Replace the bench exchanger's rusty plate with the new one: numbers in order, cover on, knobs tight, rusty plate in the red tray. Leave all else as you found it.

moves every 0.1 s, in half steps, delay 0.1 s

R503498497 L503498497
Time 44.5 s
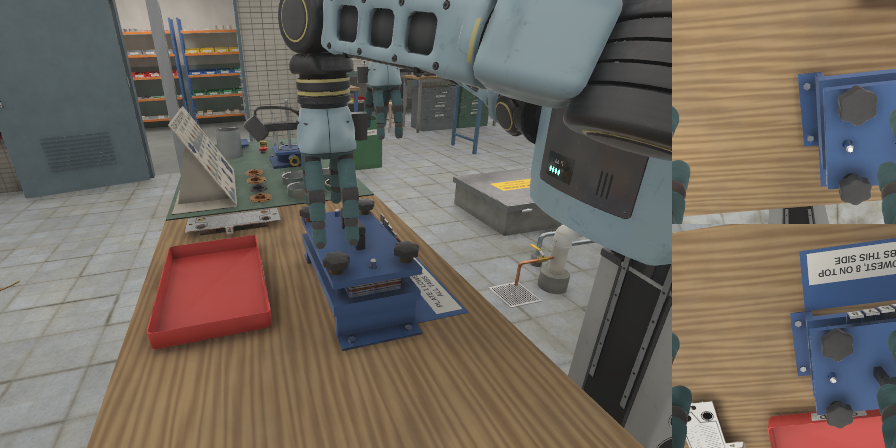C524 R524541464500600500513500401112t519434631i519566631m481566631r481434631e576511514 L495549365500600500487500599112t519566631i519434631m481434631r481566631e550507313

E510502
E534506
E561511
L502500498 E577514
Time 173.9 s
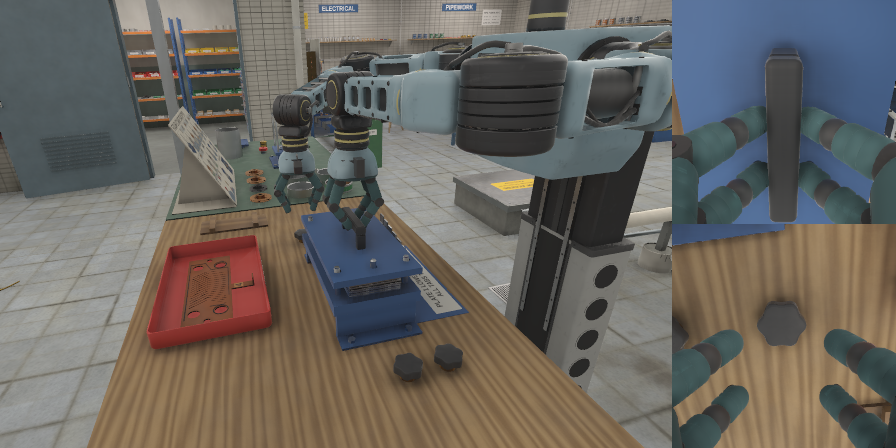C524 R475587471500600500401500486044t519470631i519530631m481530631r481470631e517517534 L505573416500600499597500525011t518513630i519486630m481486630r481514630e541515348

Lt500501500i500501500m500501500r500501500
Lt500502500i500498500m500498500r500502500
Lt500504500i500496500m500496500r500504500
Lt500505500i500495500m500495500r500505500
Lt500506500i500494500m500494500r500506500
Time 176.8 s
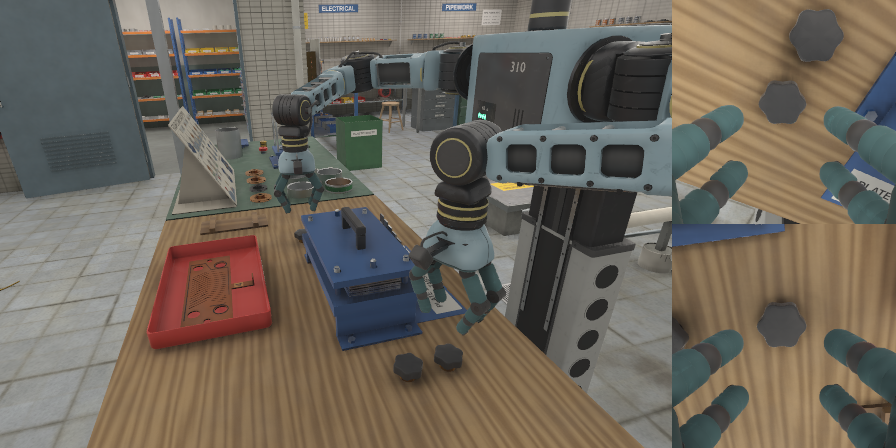C524 R475587471500600500401500486044t519470631i519530631m481530631r481470631e517517534 L537586361500600500436500577043t518529630i519470631m481470631r481530631e594519312

hold
hold
hold
hold
hold
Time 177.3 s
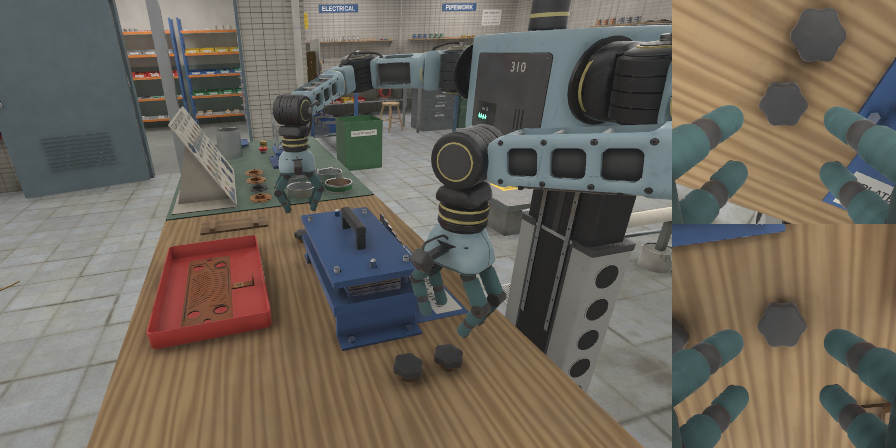C524 R475586471500600500401500486044t519470631i519530631m481530631r481470631e517517534 L537586361500600500436500577043t518529630i519470631m481470631r481530631e595519312

L501498502
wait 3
R502518500 L500518500
R504538499500498500500 L500540500500498500500
R504570499 L500570500e483510502
R503588497 L502590500
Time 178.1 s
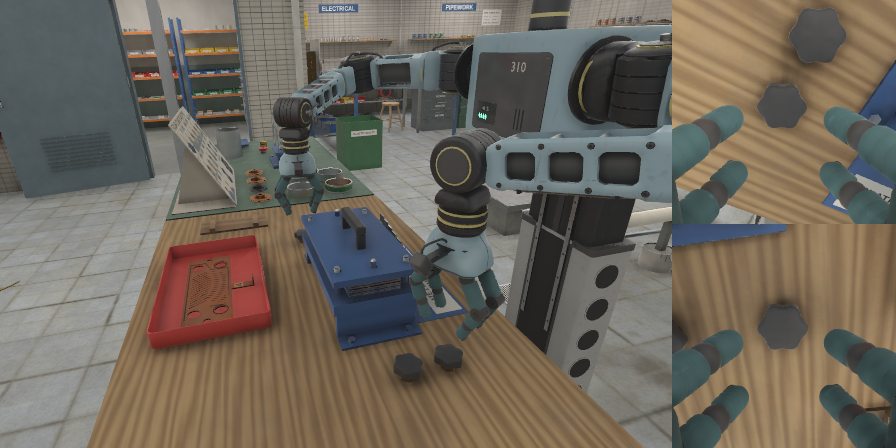C524 R476589471501600500401501486044t519470631i519530631m481530631r481470631e516518534 L537589361500600500436500576043t518529630i519470631m481470631r481530631e594520313

R502588499 L502588500
R502572500500498502500 L504572501
R504544501 L504544501
hold
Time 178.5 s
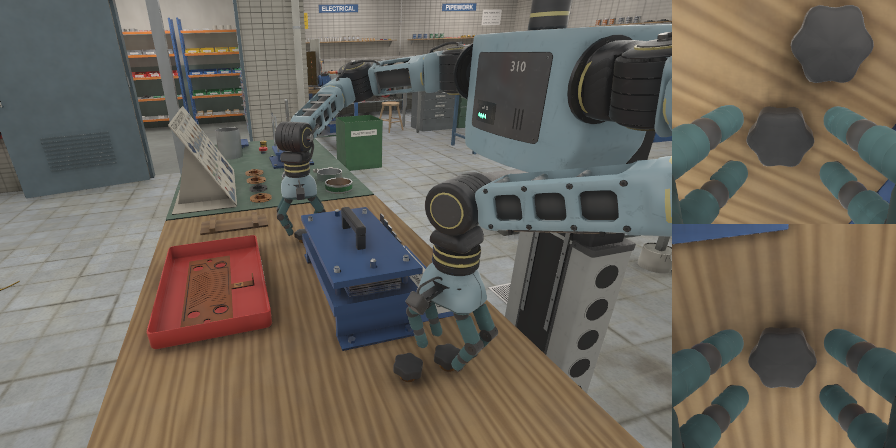C524 R476602470501600500401501485044t519470631i519530631m481530631r481470631e515522531 L536602361501600500435500576043t518529630i519470631m481470631r481530631e590522313

hold
Rt500506500i500494500m500494500r500506500 L502502500t500495500i500506500m500505500r500495500
Rt500512500i500488500m500488500r500512500 Lt500489500i500512500m500511500r500489500
Rt500512500i500488500m500488500r500512500 Lt500489500m500511500r500489500
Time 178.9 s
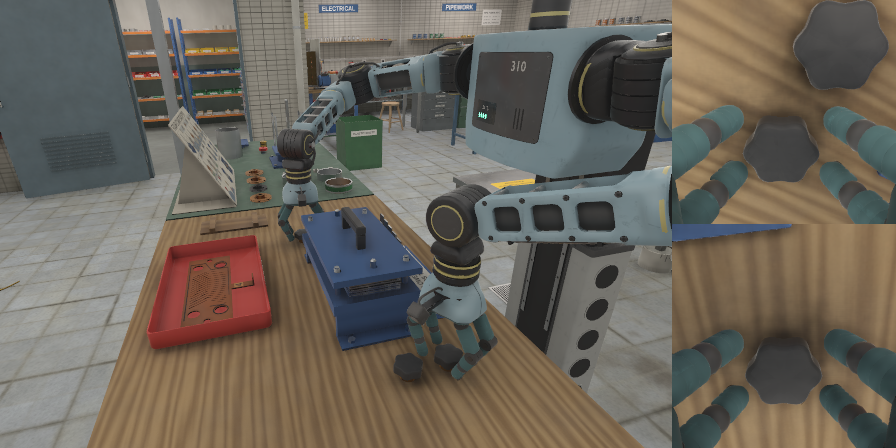C524 R476605470500600500401500485042t519471631i519529631m481529631r481471631e515523531 L537605361500600500435500576042t518529631i519471631m481470631r481530631e590523314

Rt500503499i500496499m500496499r500504499 Lt500495500i500505500m500505500r500495500
Rt500509497i500486495m500485495r500514495 Lt500496498i500508497m500509497r500492497
Rt500516493i500475489m500474488r500526489 Lt500490495i500519492m500520492r500481492
R502496500t500521491i500469485m500468484r500531484 L502496500t500484493i500525488m500527488r500474488
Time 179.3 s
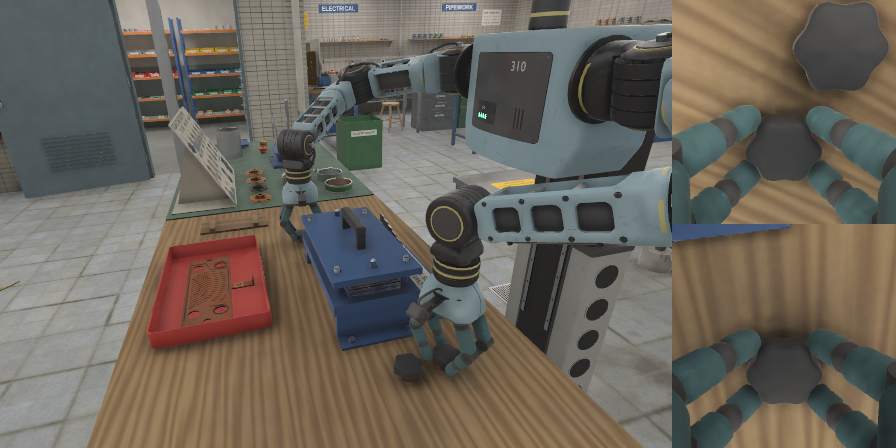C524 R476605470500600500401500485023t519480630i519520630m481520631r481480631e515523531 L536605361500600500435500576024t518520630i519480631m481478631r481521631e590523314

R502486500 L502486500
R502474500i500471485m500470484r500530484 L502474500r500475489
R502466500r500531484 L502466500i500523489m500525488r500474488
R502464500t499519491i500470484m500469483r500531483 L502464500t500485495i500524489
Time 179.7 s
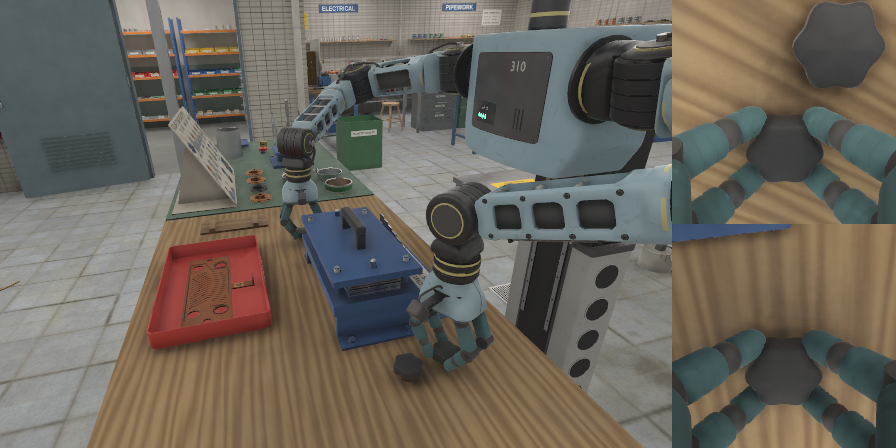C524 R476603470500600500401500485018t519483629i519518630m481518630r481482630e515523531 L537604361500600500435500576019t519518629i519483629m481482630r481519630e590523313

R502472500i500469483r500532483 L501472502t500485494i500525488m500526487r500473487
Rt499520491m500468482r500532482 Lm500527487
Ri500468482m500467481r500533482 Lt499483493i500528486m500529485r500471485
Rt499521490i500467481r500533481 Lt499481491i500531483m500532482r500467482
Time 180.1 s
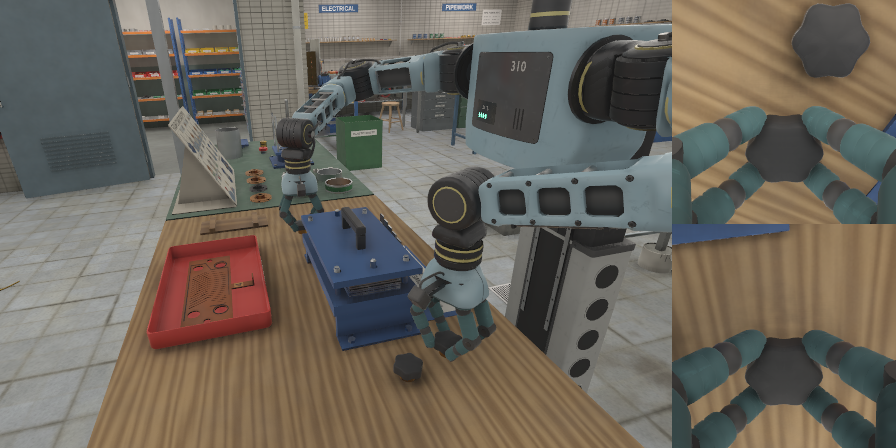C524 R476599470500600499401500485018t519483629i519517630m481518630r481482630e516521532 L537599361500600500435500576018t519517629i519483629m481482630r481519630e592522313

hold
Li500530483
R501488502500496500500 L502490500500490500500
R501470502500490500500 L502474500500474500500
R502436500500476500500 L502450500500448500500
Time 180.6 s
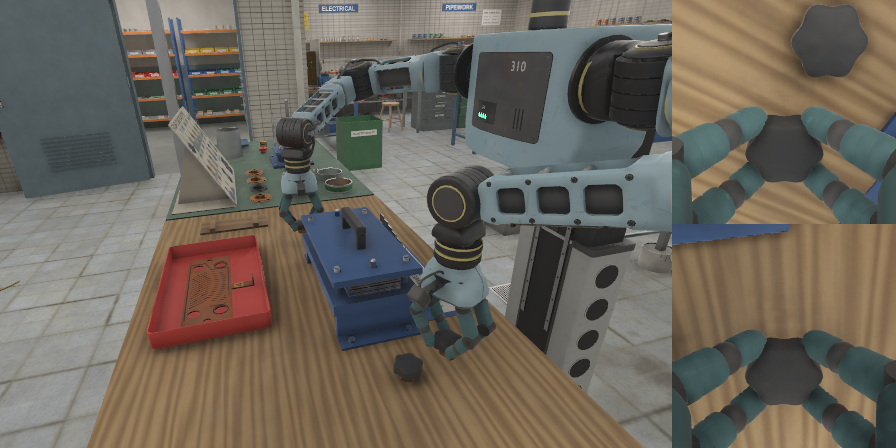C524 R476598470500600500401500484018t519483629i519517630m481518630r481482630e516521532 L536599361500600500434500575017t519517629i519483629m481482630r481518630e592521313

R502400500500462500500 L502422500500418500500
R504372491500448500500 L502398500500392500500
R508358477500436500500e496446493 L502384500500376500500e511484499
R515366448500428500500 L500384508500370500500e499472498
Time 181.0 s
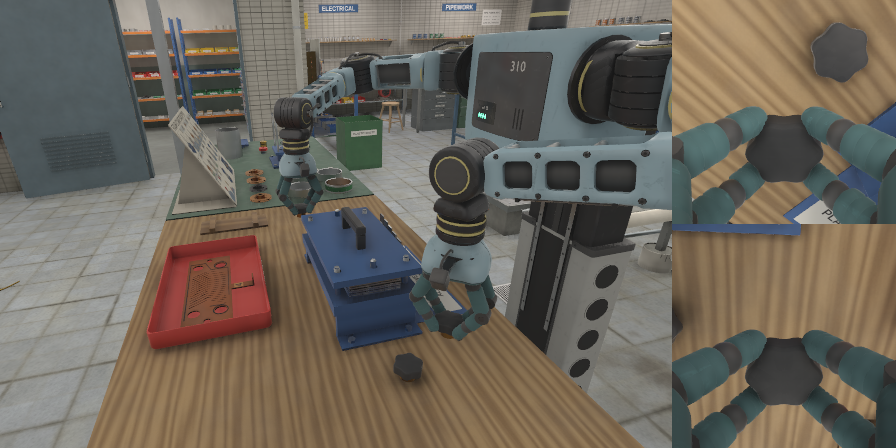C524 R476585470500600499405500467018t519483629i519517630m481518630r481482630e517517534 L536588361500600500411500545017t519517629i519483629m481482630r481518630e594519313

R524390411502424500500e483458471 L496394517500366498500e483470502
R530424382502424499500e457468415 L489412534500366498500e459470506
R534458364502430499500 L483432553500364498500e438478509
R533480370500442498500 L477452575500364500500e415478520
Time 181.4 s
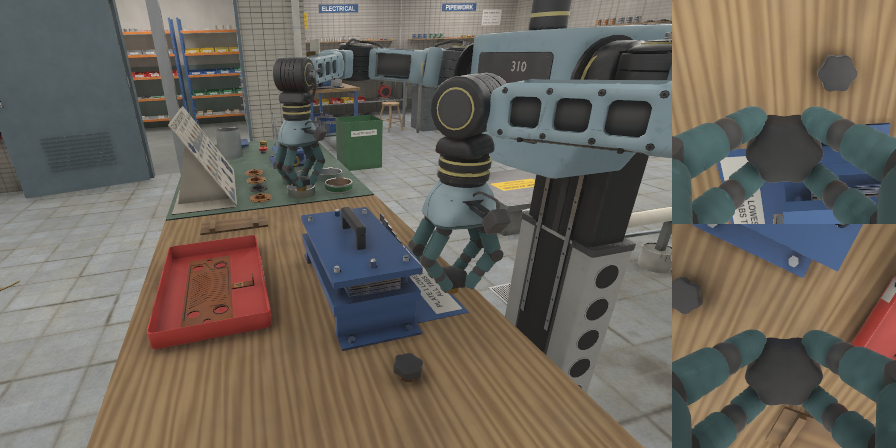C524 R479567458500600499426499432018t519483629i519517630m481518630r481482630e513509527 L536571364500600500404500473017t519517629i519483629m481482630r481518630e593515313

R529492394500456500500 L470470594500364500500
R522496429498472500500 L468484605500366500500
R513498464498484501500t499520491m501466480 L466492613500368500500
L469496606502382500500
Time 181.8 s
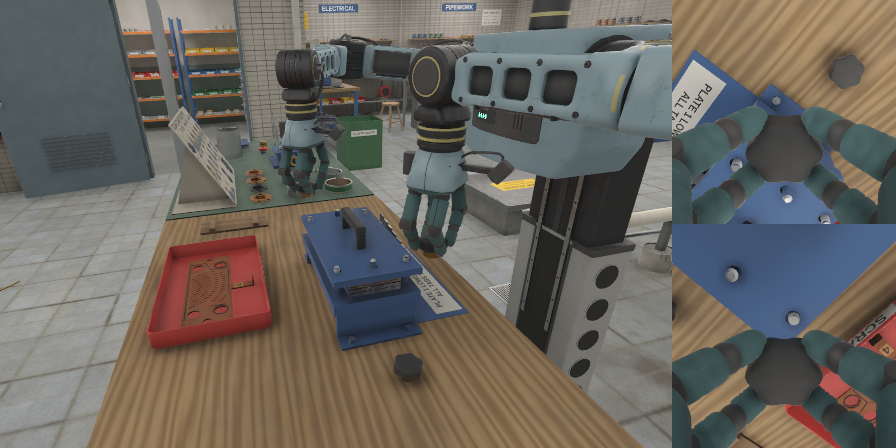C524 R483564440501600501448501415018t519483629i519517630m481518630r481482630e507507512 L531565377500600500448500415017t519517629i519483629m481482630r481518630e577512317

L476500587502406500500
L483500560502436500500e449490533
L492500531502464500500
hold
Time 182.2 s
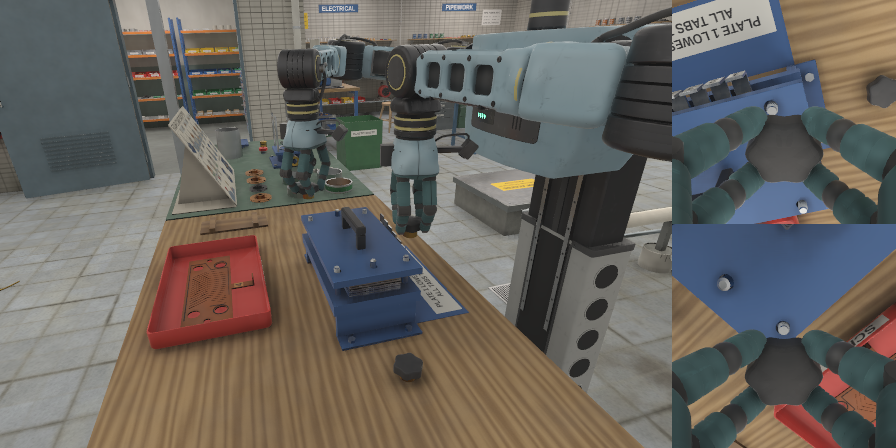C524 R483564438500600500451500413018t519483629i519517630m481518630r481482630e507508511 L526564391500600500502500400017t519517629i519483629m481482630r481518629e563511324

hold
hold
hold
hold
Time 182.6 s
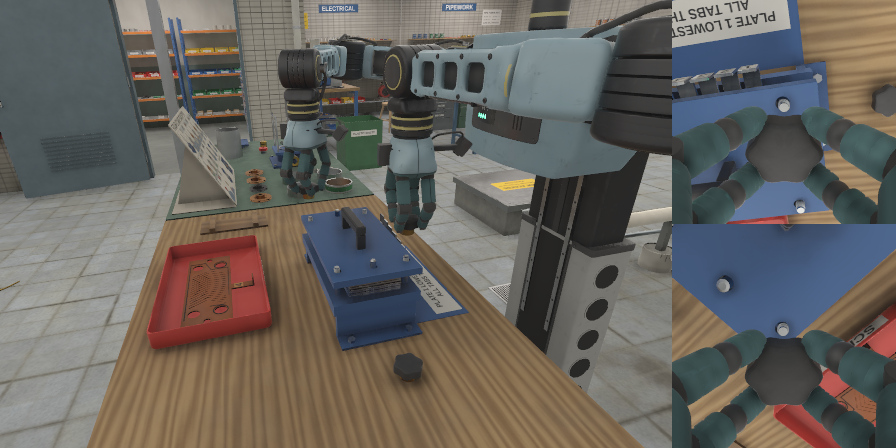C524 R483564438500600500451500413018t519483629i519517630m481518630r481482630e507508511 L526564393500600500509500400017t519517629i519483629m481482630r481518630e562510325

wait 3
Lt499482492i501530483m501532481r501468481
R501500502
hold
Li501530484m501532482r501468482
R502498500
R502500500 L501502502
R502514500 L504516501
R502532500i501467481m501466480r501534481 L504532501500500502500
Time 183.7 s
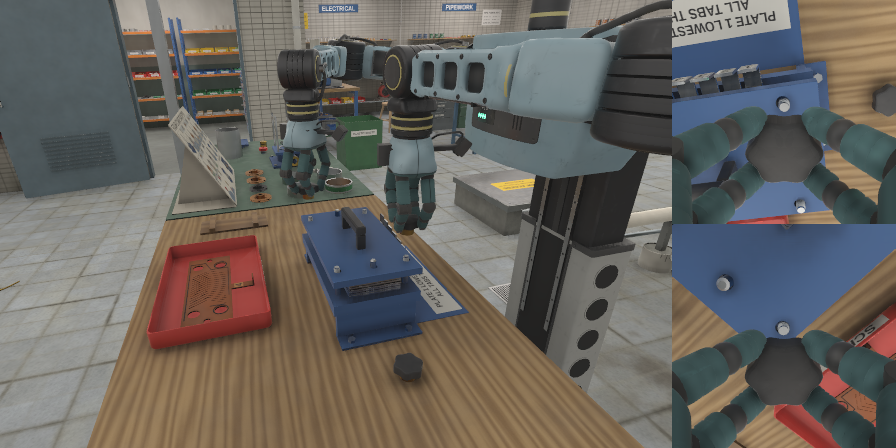C524 R483564438500600500451500413018t519483629i519517630m481518630r481482630e507508511 L526564393500600500509500400017t519517629i519483629m481482630r481518629e562510325

R502548500 L504546501
R502554500i501467481m501466480r501533481 L504552501
R502548500i501467481m501466480r501533481 L502548500
R504538501500504500500i501467481m501466480r501533481 L504538501500502500500
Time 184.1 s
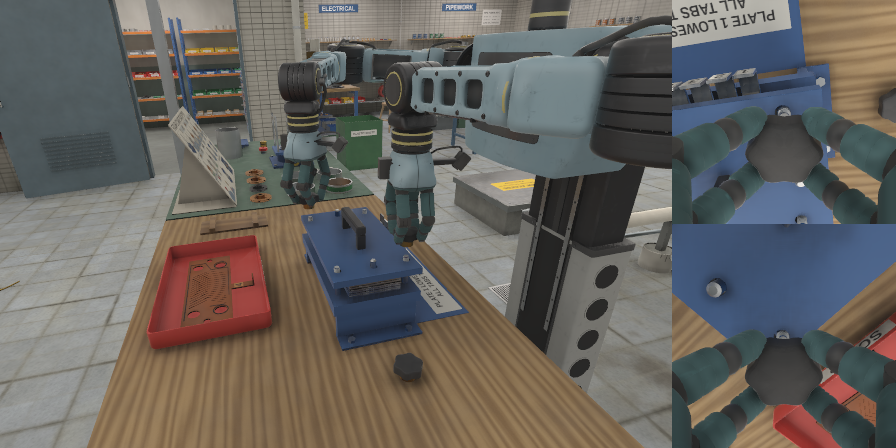C524 R483571438500600500451500413018t519483629i519517630m481518630r481482630e507510511 L526571393500600500509500400017t519517629i519483629m481482630r481518629e561512325

R504522501500520500500i501467481m501466480r501534481 L502524500500518500500i501530484m501532482r501468482
R503510503500542500500i501467481m501466480r501534481 L504510501500542500500i501530484m501532482r501468482
R501502502500580500500i501467481m501468480r501533480 L502504500500580502500i501530484m501532482r501468482
R500502502500614500500i501467481m501468480r501533480 L502502500500614502500i501530484m501532482r501468482
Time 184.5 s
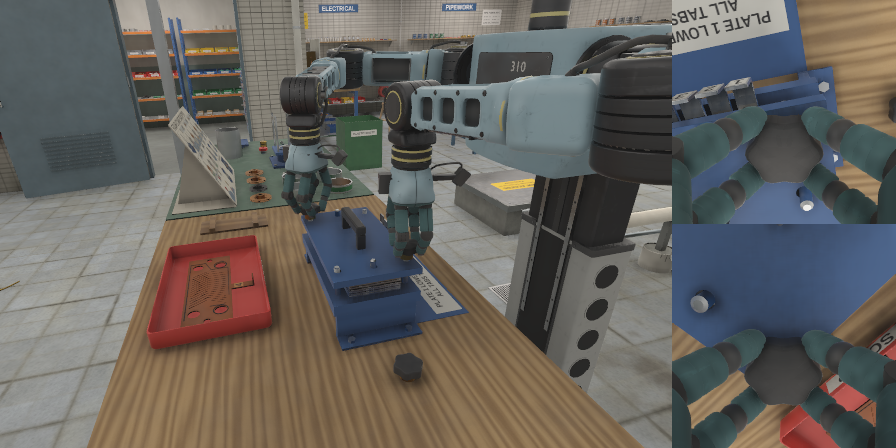C524 R483576438500600500443500418018t519483629i519517630m481517630r481482630e506513511 L526576393500600500501500400017t519517629i519483629m481482629r481518629e561515325

R501502502500638500500i501467481m501468480r501533480 L502502500498638500500i501530484m501532482r501468482e497496503
R502502500500648500500i501467481m501468481r501533481 L502502500498650500500i501530484m501532482r501468482
R502502500500652500500i501467481m501468481r501533481e500492498 L501502502498654500500i501530484m501532482r501468482
R502502500500654500500i501467481m501468481r501533480 L501502502500654500500i501530484m501532482r501468482
